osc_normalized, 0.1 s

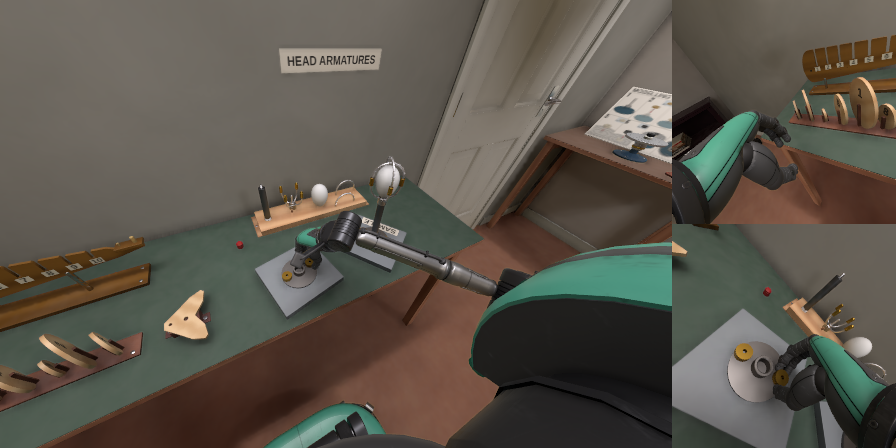R 481 -167 39, 0 0 -100, 97 26 0, 17, tips 13 29 124, 24 60 125, 7 61 125, -10 42 57, -22 42 51. L 280 577 102, 40 -3 -92, -67 -69 -27, 35, tips 15 -22 124, 24 -72 125, 6 -72 126, -10 -40 66, -22 -39 60. Base. Head -27 38. Camera 127 -39 547, 62 -36 -69, -45 -89 5

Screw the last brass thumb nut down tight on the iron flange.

[0.000, 0.000, 0.000, 0.000, 0.000, -0.139, 0.96, 0.000, 0.000, 0.000, 0.000, 0.000, 0.000, 0.000, 0.000, 0.000, 0.000, 0.000, 0.000, 0.000, 0.000, 0.000, 0.000, 0.000, 0.000, 0.000, 0.000, 0.000, 0.28, 0.000, 0.000, 0.000, 0.000, 0.000, 0.000, 0.000, 0.000, 0.000, 0.000, 0.000, 0.000, 0.000, 0.000, 0.000, 0.000, 0.000, 0.000, 0.000, 0.000]
